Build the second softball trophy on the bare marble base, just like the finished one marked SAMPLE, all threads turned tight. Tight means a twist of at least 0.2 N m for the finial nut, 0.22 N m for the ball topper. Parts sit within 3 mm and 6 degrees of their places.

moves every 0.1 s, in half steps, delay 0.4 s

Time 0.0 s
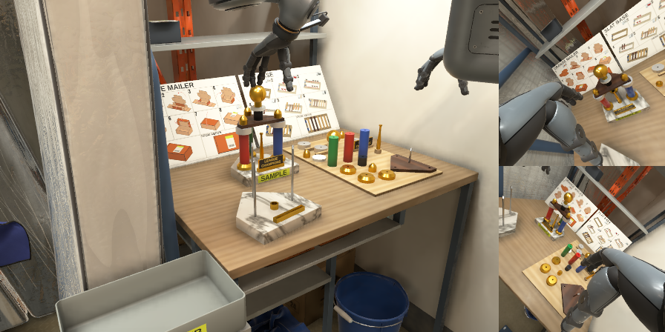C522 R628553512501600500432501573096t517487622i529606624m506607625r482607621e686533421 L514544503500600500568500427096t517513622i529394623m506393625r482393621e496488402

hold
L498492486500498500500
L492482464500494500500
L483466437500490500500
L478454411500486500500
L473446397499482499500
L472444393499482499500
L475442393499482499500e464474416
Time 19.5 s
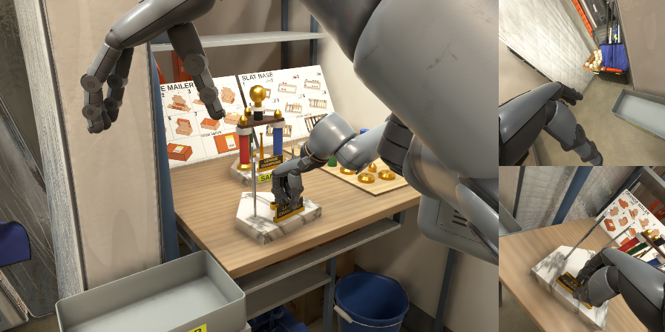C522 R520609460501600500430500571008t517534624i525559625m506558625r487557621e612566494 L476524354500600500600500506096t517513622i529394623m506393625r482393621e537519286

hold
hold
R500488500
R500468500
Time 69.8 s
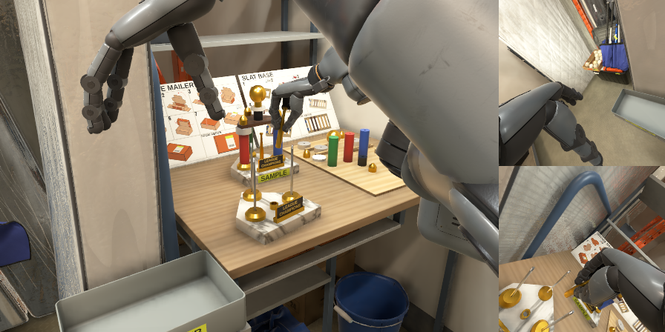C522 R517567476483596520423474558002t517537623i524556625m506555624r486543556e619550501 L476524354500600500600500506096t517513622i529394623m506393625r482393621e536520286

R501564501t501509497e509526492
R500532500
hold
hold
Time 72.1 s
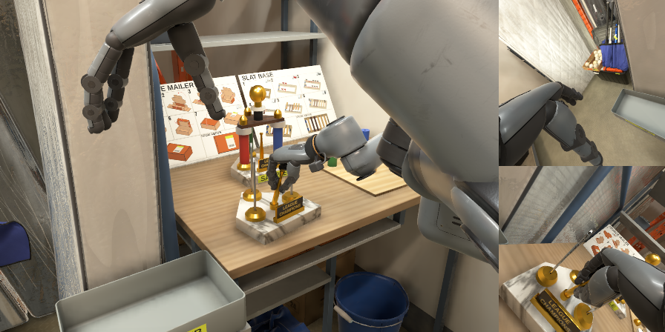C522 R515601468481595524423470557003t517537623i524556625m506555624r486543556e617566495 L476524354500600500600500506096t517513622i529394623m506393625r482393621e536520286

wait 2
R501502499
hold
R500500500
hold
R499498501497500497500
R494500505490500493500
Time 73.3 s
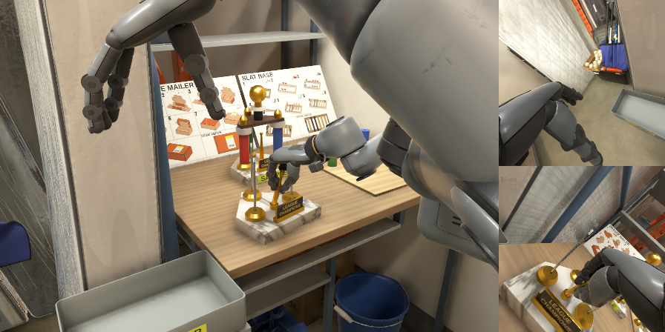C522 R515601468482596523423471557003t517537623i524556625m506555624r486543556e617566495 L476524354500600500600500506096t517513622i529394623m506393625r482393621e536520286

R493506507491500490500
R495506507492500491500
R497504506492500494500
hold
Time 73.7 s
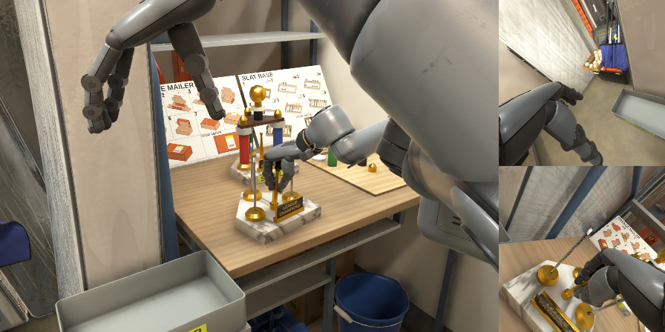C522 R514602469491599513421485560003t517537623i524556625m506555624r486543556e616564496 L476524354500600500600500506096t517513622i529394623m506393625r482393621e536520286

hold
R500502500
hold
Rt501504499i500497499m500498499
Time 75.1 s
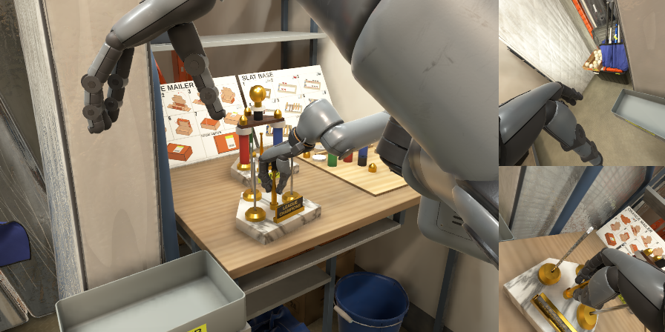C522 R513603470498600505420495560010t517533623i525560624m506559624r486543557e614563496 L476524354500600500600500506096t517513622i529394623m506393625r482393621e537520286

Rr500499504
hold
hold
hold
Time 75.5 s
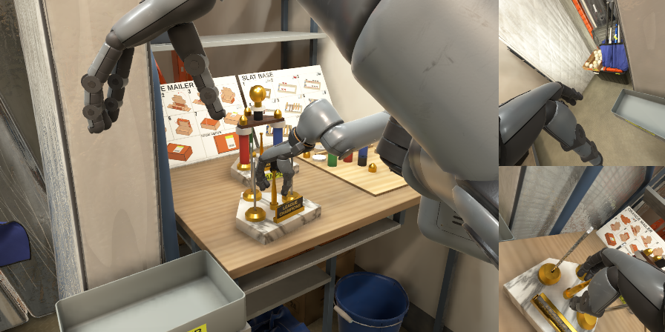C522 R513603470498600505420495560044t517517623i526577625m506577625r487541563e614563496 L476524354500600500600500506096t517513622i529394623m506393625r482393621e537520286

hold
R500486500
R500464500
R500432500
R501404501e484456509
R503390503e483446511
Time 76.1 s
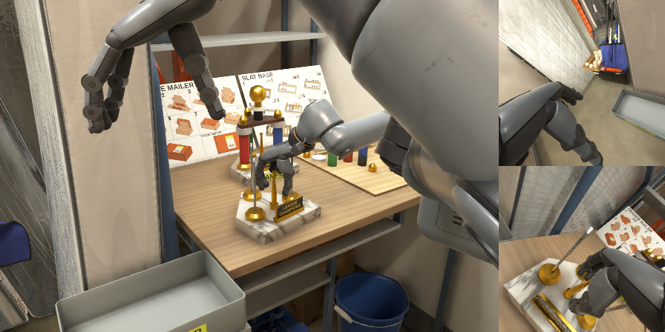C522 R513603470498600505420495560047t516515624i526578625m506579625r487540566e614563496 L476524354500600500600500506096t517513622i529394623m506393625r482393621e537520286

R504386504
R511402515
R520424531
R532456552
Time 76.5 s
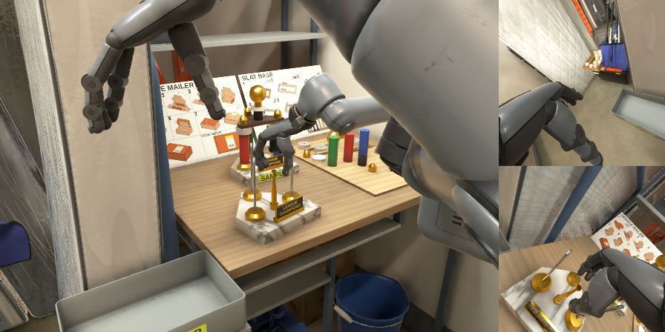C522 R513587471498600505420495560047t516515624i526579625m506579625r487540566e612557497 L476524354500600500600500506096t517513622i529394623m506393625r482393621e537520286

R544484571499500499500
R555510586
R560526594e602500507
R564534599
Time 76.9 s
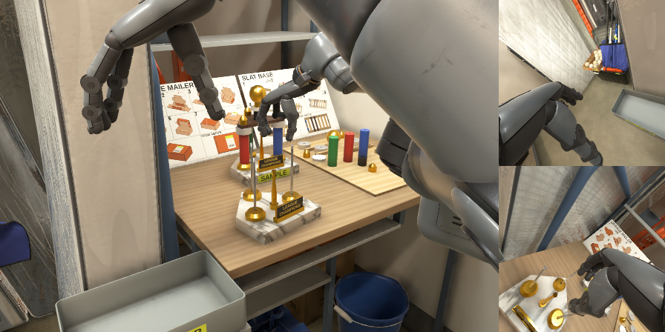C522 R515569474498600505420495560047t516515624i526579625m506579625r487540566e612548499 L476524354500600500600500506096t517513622i529394623m506393625r482393621e537520286

R564534599
R564534599497498500500
R564536602
R565536603
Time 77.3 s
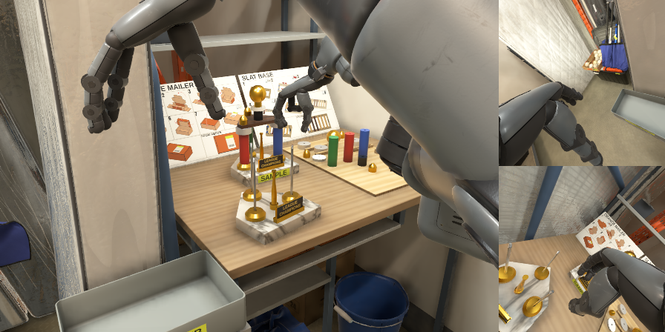C522 R528570494498600504420496560047t516515624i526579625m506579625r487540566e630548502 L476524354500600500600500506096t517513622i529394623m506393625r482393621e537520286

R564534602
R564534599e552478482
R564534599500500500500e540480485
R563534597e533484486
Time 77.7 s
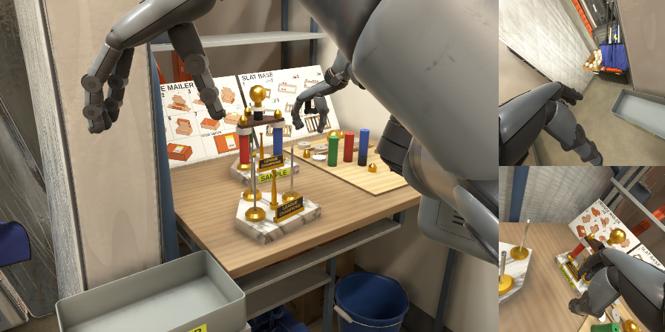C522 R542578516498600503420497559047t516515624i526579625m506579625r487540566e651547499 L476524354500600500600500506096t517513622i529394623m506393625r482393621e537520286

R560534597
R552528583500500500500
R541520563
R524512538500500500500
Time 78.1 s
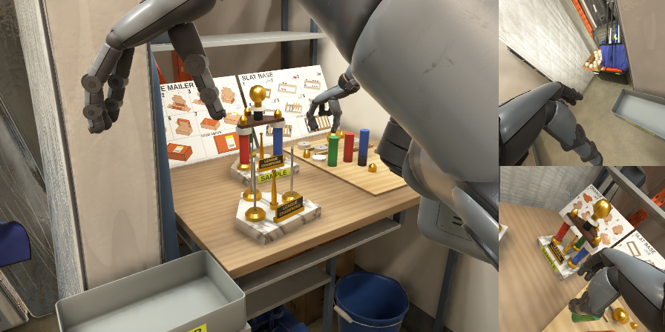C522 R556585538498600503419497559047t516515624i526579625m506579625r487540566e662543495 L476524354500600500600500506096t517513622i529394623m506393625r482393621e537520286

hold
R501500501
hold
R500500500
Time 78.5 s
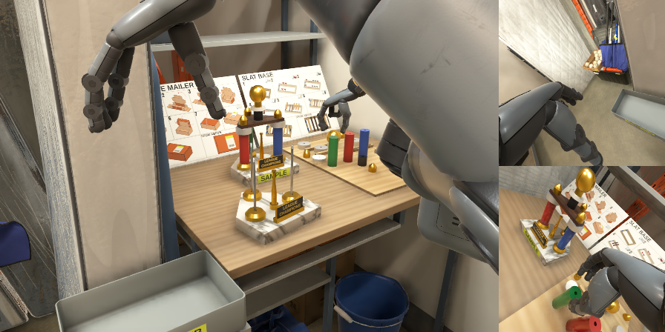C522 R566590553498600503419497559047t516515624i526579625m506579625r487540566e665542494 L476524354500600500600500506096t517513622i529394623m506393625r482393621e536520286

R500512500
R500530500
R500542500
R500544500
R499532499
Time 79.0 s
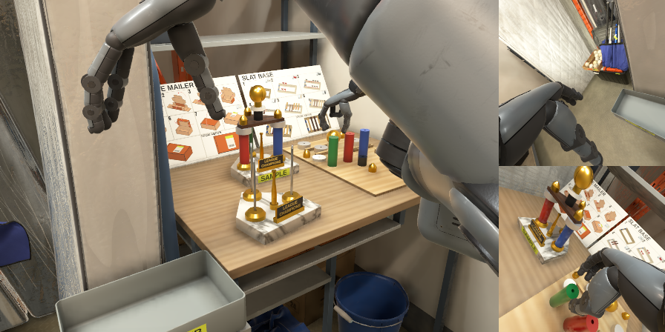C522 R567591555498600503419497559047t516515624i526579625m506579625r487540566e665542494 L476524354500600500600500506096t517513622i529394623m506393625r482393621e536520286

R500514500
R500502500
hold
hold
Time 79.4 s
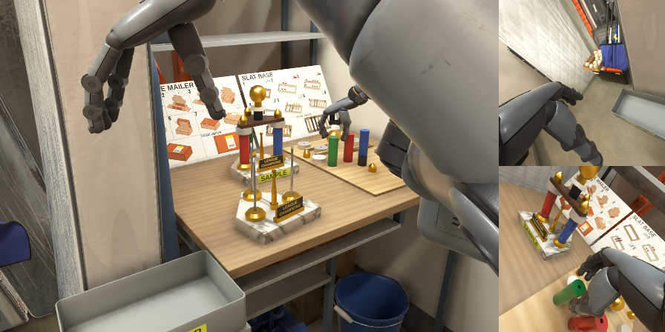C522 R567599555498600503419497559047t516515624i526579625m506579625r487540566e665545494 L476524354500600500600500506096t517513622i529394623m506393625r482393621e536520286

Rt500506500i500495500m500495500
hold
Rt500506500i500495500m500495500
Rt500504500i499494500m500495500
Rt500504500i499494500m500495500
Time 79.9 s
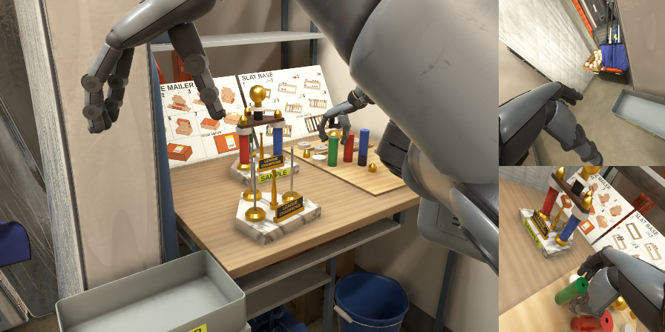C522 R567601555498600503419497559047t516515624i526579625m506579625r487540566e665546494 L476524354500600500600500506096t517513622i529394623m506393625r482393621e536520286

Rt500504500i499494500m500495500
Rt500504500i499494500m500495500
Rt500504500i499494500m500495500
Rt500499500i500499500m500495500
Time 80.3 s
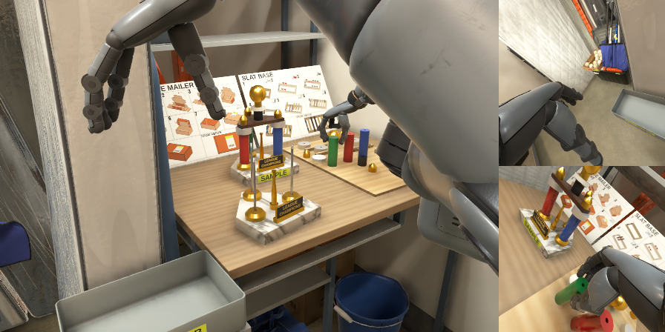C522 R567601555498600503419497559036t517521624i526573625m506573625r487540566e665546494 L476524354500600500600500506096t517513622i529394623m506393625r482393621e536520286

Ri500500499m500495500
Rt501507498i500495498m500499499
Rt502516497i499491498m500497498r500500498
Rr500500497
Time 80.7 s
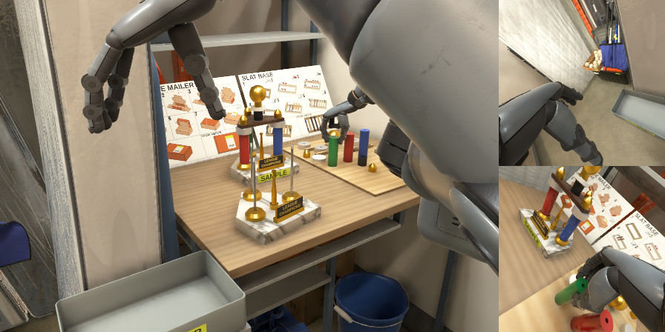C522 R567600555498600503419497559026t516524624i525567625m506566625r487540566e665546494 L476524354500600500600500506096t517513622i529394623m506393625r482393621e536520286

Rt501515497i499491498m500495498
R500486500t501515496i499489497m500494498r500500497
R499460499t502516496r500500497
R492434491
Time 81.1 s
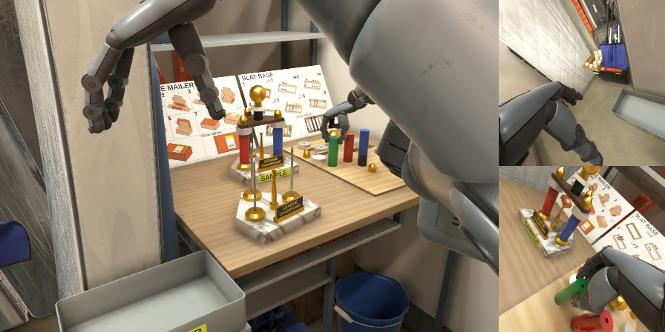C522 R567601555498600503419497559024t516524623i525566625m506565624r487540566e665546494 L476524354500600500600500506096t517513622i529394623m506393625r482393621e536520286

R480416478r500500497
R458414460
R436428439
R421446426t503518495i499488496m500493497r500501498e455504519
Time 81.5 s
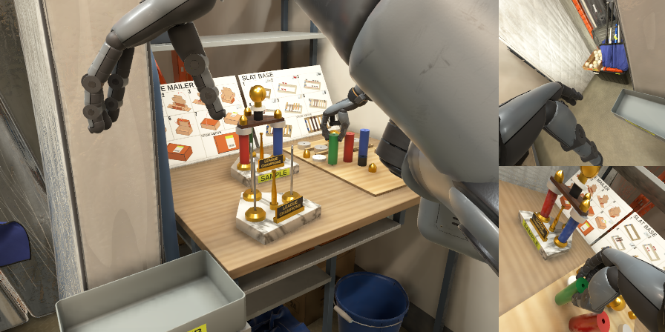C522 R567597555498600503419497559023t516526624i525566625m506564624r487540562e665545494 L476524354500600500600500506096t517513622i529394623m506393625r482393621e536520286

R411454419t503520494i499487496m500492497e444506522
R409458413t503521494i499486496
R407458411r500501499
R409458413
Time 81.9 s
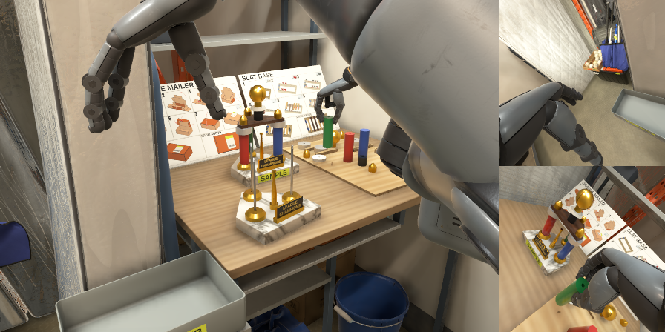C522 R561581548498600503419497559023t516526624i525566625m506564624r487540559e662541496 L476524354500600500600500506096t517513622i529394623m506393625r482393621e536520286

R409458413r500501499
R409458413
R409458413e398484502
R409458413
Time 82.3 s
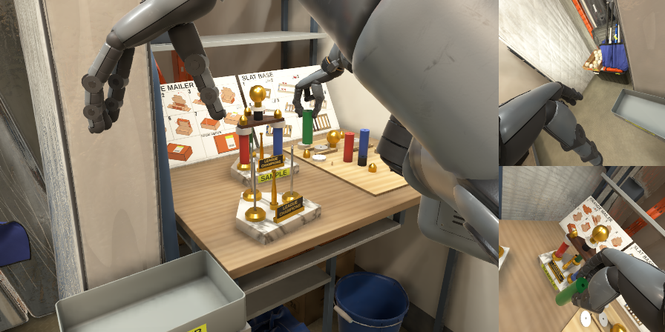C522 R539570528498600503419497559022t516526623i525566625m506564624r487542557e647544500 L476524354500600500600500506096t517513622i529394623m506393625r482393621e537520286

R413458417
R422464428
R441474445
R467484468
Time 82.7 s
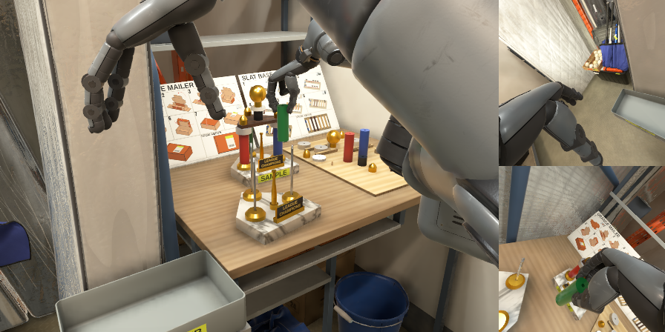C522 R518562509498600502419497559022t516526623i525566625m506564624r486542557e625543502 L476524354500600500600500506096t517513622i529394623m506393625r482393621e537520286

R488494487
hold
hold
hold
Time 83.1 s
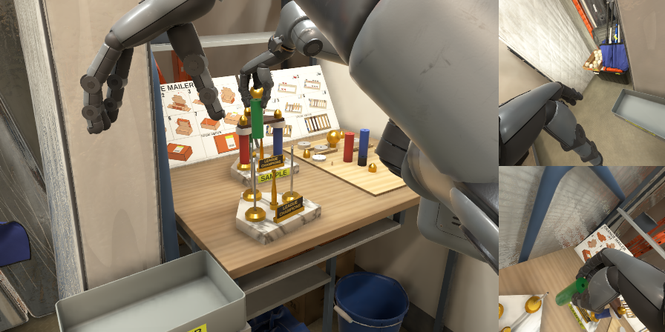C522 R501554494498600502419498559022t516526623i525566625m506564624r486542557e606539498 L476524354500600500600500506096t517513622i529394623m506393625r482393621e536520286

R498502483497500503500
R494506470496500504500
R495510474496500504500
R498512489
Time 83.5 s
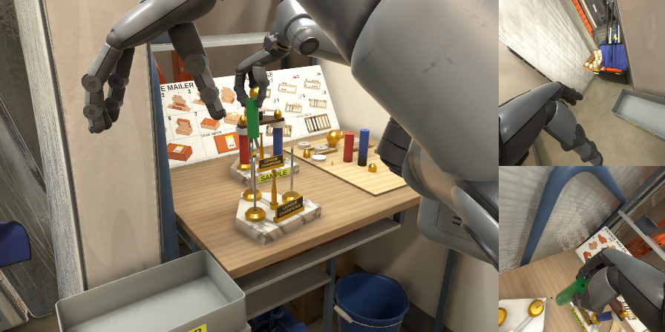C522 R500553492498600502419497559022t516526623i525566625m506564624r486542557e604538498 L476524354500600500600500506096t517513622i529394623m506393625r482393621e536520286

R500512497
R500510500
R500506500
hold
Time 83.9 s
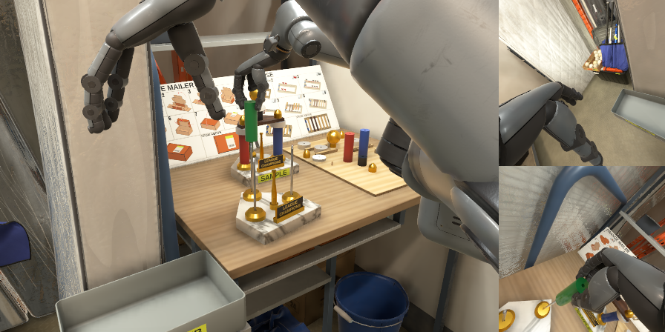C522 R499555488496600500420497559022t516526623i525566625m506564624r486542557e603540497 L476524354500600500600500506096t517513622i529394623m506393625r482393621e536520286

hold
Rt504521494
R500502500
R500524500
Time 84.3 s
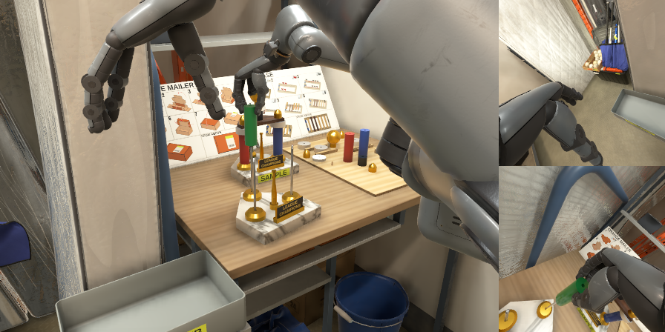C522 R499557487496600499420497559022t516526623i525566625m506564624r486542557e603541497 L476524354500600500600500506096t517513622i529394623m506393625r482393621e536520286

R501548501
R501568501e515530502
R501578501e518530502
R501582499
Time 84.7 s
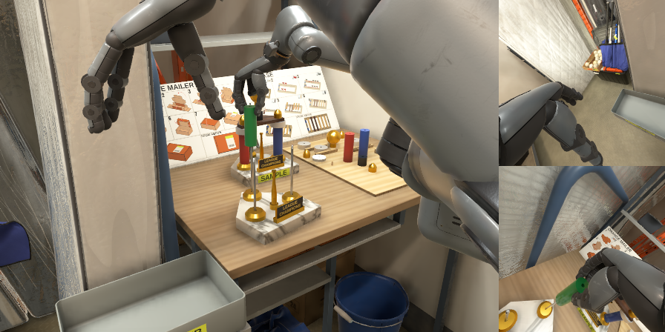C522 R499557487495600499420497559022t516526624i525566625m506564624r486542557e603541497 L476524354500600500600500506096t517513622i529394623m506393625r482393621e536520286

R501580499
R500576500
R500566500
R500546500
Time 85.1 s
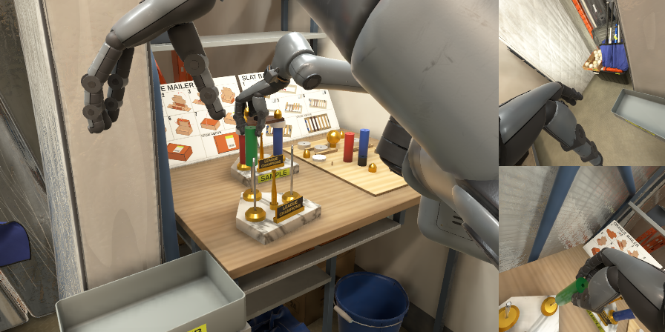C522 R499573488496600499420497559022t516526624i525566625m506564624r486542557e606547498 L476524354500600500600500506096t517513622i529394623m506393625r482393621e537520286

R500526500
R500512500
hold
hold
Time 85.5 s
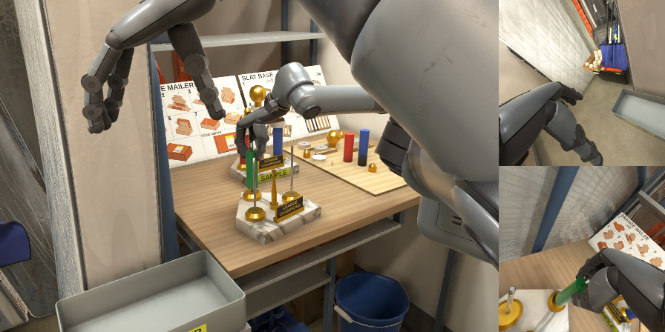C522 R499587487496600500419497559022t517526624i525566625m506564624r486542557e608555497 L476524354500600500600500506096t517513622i529394623m506393625r482393621e537520286

Rt502516496i499489497m500495498
R501500501t501505499i500496499m500498499
Rt500499500i500501500m500501500
Rt500499500i500501500m500501500
Rt500499500i500502500m500502500
Rt500498500i500502500m500502500
Rt500495500i501507500m500507500r500499502
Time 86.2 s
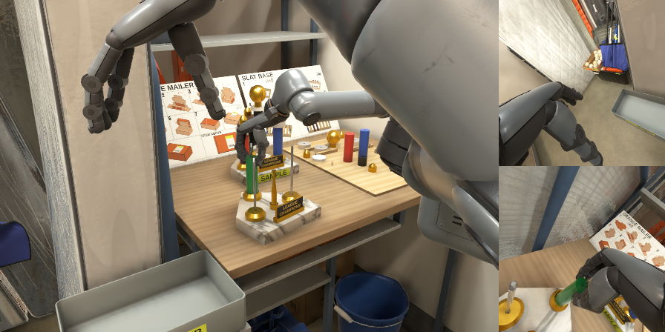C522 R499591487496600500419497559023t516525624i525566625m506564624r486542557e608557496 L476524354500600500600500506096t517513622i529394623m506393625r482393621e537520286

Rt500490500i501511499m500512500r500499505
Rt500493500r500499505
Ri500505500r500499506
Ri500501500r500499505
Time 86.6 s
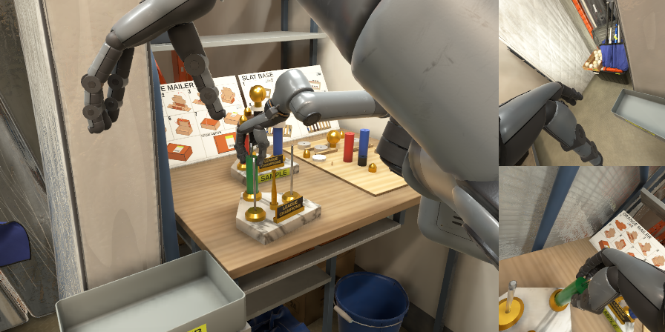C522 R499591487496600500419497559028t516523624i525568625m506566624r486542557e609557496 L476524354500600500600500506096t517513622i529394623m506393625r482393621e537520286

Rr500499504
hold
Rr500500501
R500496500r500500501
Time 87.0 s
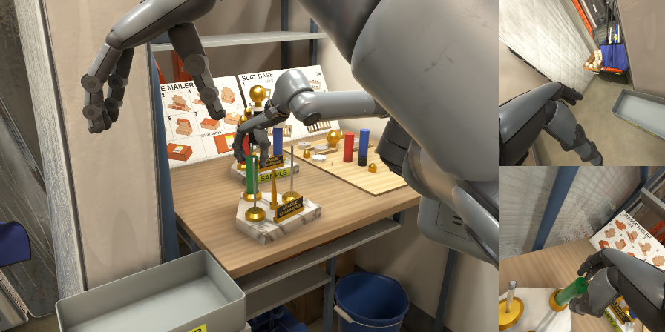C522 R499591488496600500419497559046t516515624i526579625m506578624r487541562e609557496 L476524354500600500600500506096t517513622i529394623m506393625r482393621e537520286

R501478501
R506456503
R518442513e514470512
R533442527e532468517
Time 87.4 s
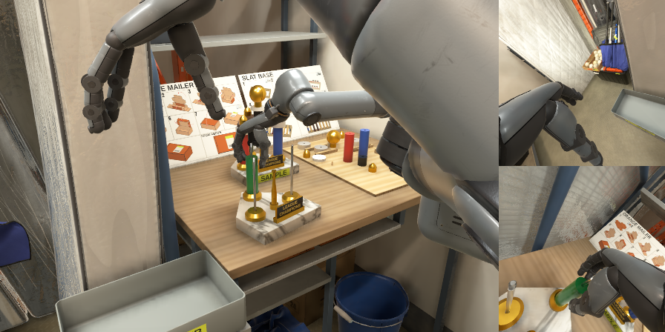C522 R499591488496600500419497559047t516515624i526578625m506578624r487540566e609557496 L476524354500600500600500506096t517513622i529394623m506393625r482393621e537520286

R556462549e559478519
R575488567
R587506577
R593514580501500499500
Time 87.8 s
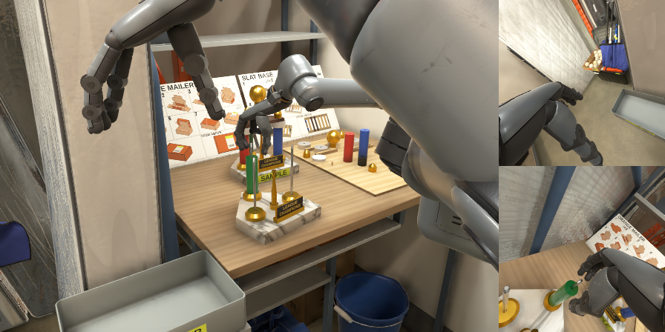C522 R501581490495600500420496559047t516515624i526578625m506578624r487540567e610553498 L476524354500600500600500506096t517513622i529394623m506393625r482393621e537520286

R593516580
R592514579e602478493
R593514580e597472487
R593514580500500497500e587468482
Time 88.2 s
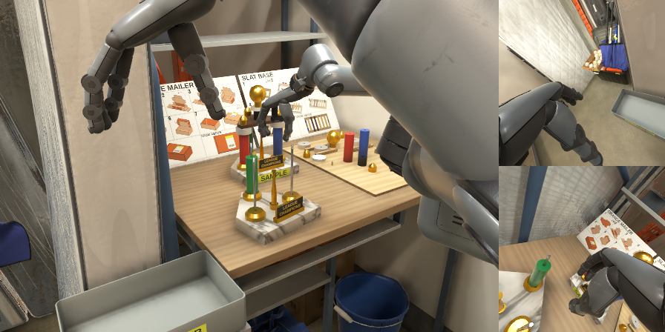C522 R518579504495600500419496559047t516515624i526578625m506578624r487540567e626550501 L476524354500600500600500506096t517513622i529394623m506393625r482393621e537520286

R593514580e576466479
R592514582e572464475
R592516582e565460473
R594514582
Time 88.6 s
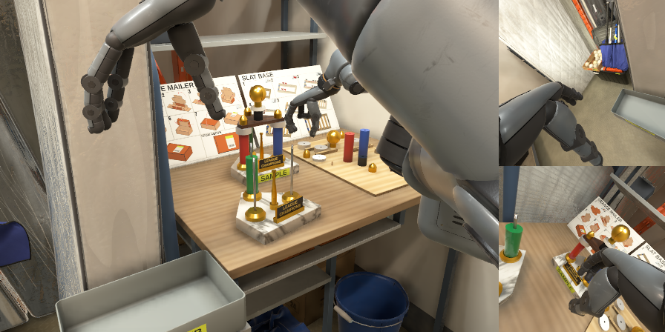C522 R539582521496600501419496559047t516515624i526578625m506578624r487540567e648546500 L476524354500600500600500506096t517513622i529394623m506393625r482393621e537520286

R593514580501500499500
R593514580
R592516582
R592516582
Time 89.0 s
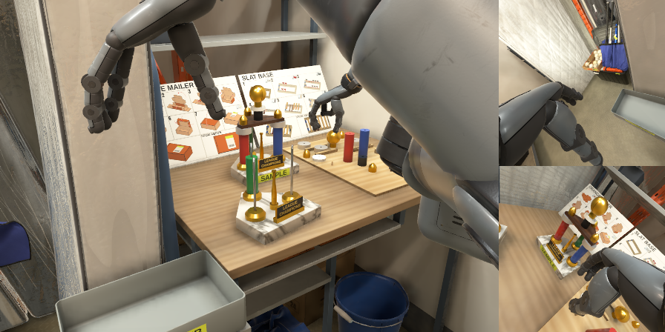C522 R556585537497600501419497559047t516515624i526578625m506578624r487540567e664538494 L476524354500600500600500506096t517513622i529394623m506393625r482393621e537520286

R590514577501500499500
R583512573
R567510558
R547508539
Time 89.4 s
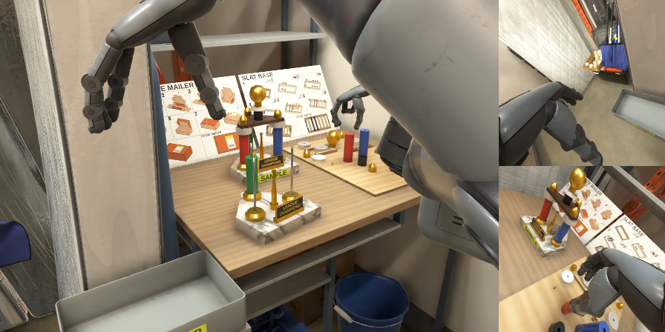C522 R579588557497600502419497559047t516515624i526578625m506578624r487540567e672531489 L476524354500600500600500506096t517513622i529394623m506393625r482393621e537520286

R523504519
hold
hold
hold
